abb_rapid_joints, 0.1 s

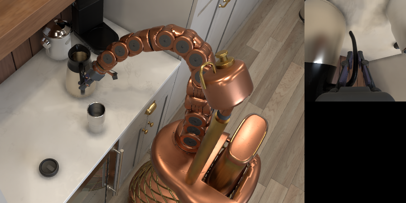R joints -12 3 11 28 2 10 -44, 566 152 155, 40 41 -82, -71 71 1, 15. Torso joints 587. Camera -116 947 1566, 22 -53 -82, -83 -54 12
MoveAbsJ [-12.0,3.4,11.2,28.1,1.9,9.9,-43.8], vmax, fine, tool0;
g_MoveTo 14.5;
Set_torso [586.8];

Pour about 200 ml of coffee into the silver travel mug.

MoveAbsJ [-11.9,3.6,12.0,27.1,1.9,11.5,-43.9], vmax, fine, tool0;
g_MoveTo 0.5;
